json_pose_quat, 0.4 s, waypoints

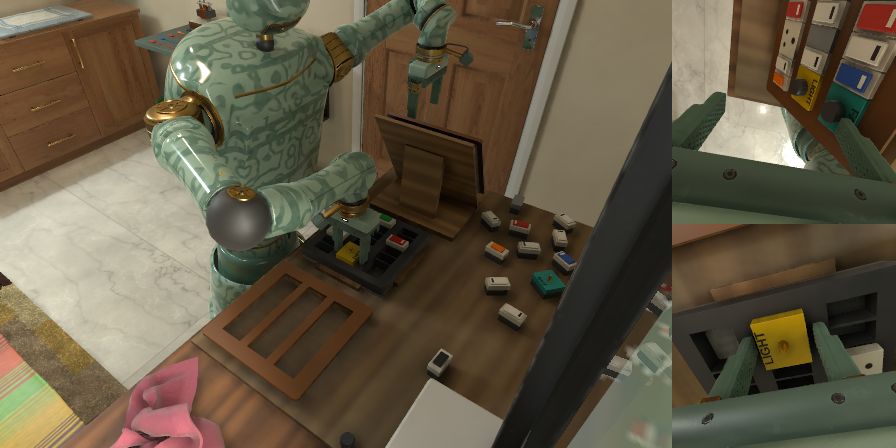R 402 -79 57, 0 0 -100, -100 1 0, 57. L 363 286 250, 0 0 -100, 0 -100 0, 110. Base. Camera 814 -682 740, -46 62 -64, 80 60 -1
{"right": {"position": [0.402, -0.079, 0.057], "rotation": [0.001, -0.705, 0.709, 0.001], "gripper": 0.057}, "left": {"position": [0.363, 0.286, 0.250], "rotation": [0.000, 1.000, 0.000, 0.000], "gripper": 0.110}, "base": [0.000, 0.000, 0.000]}

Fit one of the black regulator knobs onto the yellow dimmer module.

{"right": {"position": [0.414, -0.095, 0.087], "rotation": [-0.023, -0.748, 0.663, -0.029]}, "left": {"position": [0.364, 0.286, 0.250]}}
